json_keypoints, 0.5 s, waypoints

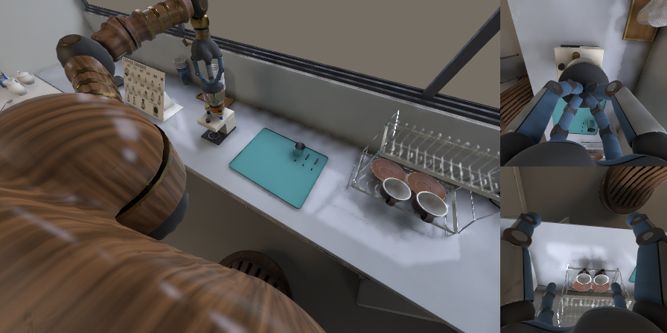R 365 -468 1303, 0 0 -100, 61 79 0, 195, tips 0 -110 179, 109 0 179, 0 109 179, -109 0 179. L 650 666 1207, 0 0 -100, 64 77 0, 13, tips 0 16 179, 16 1 178, 0 -16 178, -16 1 178. Base. Camera 94 42 1640, 47 33 -82, 57 -82 0
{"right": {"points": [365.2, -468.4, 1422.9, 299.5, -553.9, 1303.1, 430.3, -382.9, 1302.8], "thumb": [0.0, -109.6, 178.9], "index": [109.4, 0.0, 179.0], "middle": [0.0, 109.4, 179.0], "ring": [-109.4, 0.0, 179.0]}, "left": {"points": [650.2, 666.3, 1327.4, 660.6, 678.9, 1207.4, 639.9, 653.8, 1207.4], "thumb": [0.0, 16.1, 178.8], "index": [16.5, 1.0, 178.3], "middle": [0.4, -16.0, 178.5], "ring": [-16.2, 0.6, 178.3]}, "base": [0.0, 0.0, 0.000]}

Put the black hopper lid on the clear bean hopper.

{"right": {"points": [365.0, -468.5, 1422.9, 299.3, -554.1, 1303.1, 430.2, -383.0, 1302.8]}, "left": {"points": [649.0, 665.7, 1320.3, 655.4, 673.4, 1200.3, 642.6, 658.0, 1200.3], "thumb": [1.0, 4.0, 172.3], "index": [3.3, 0.7, 171.2], "middle": [-0.6, 4.0, 166.5], "ring": [-0.2, 1.3, 169.2]}}
